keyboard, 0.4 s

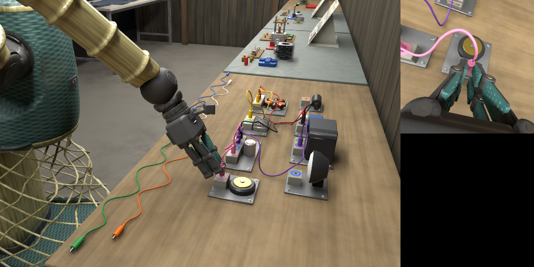R 31 448 729, 55 81 -20, -31 -2 -95, 12. Base. Camera 501, 0 44 90, 100 0 0

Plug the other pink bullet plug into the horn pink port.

> f7 x12
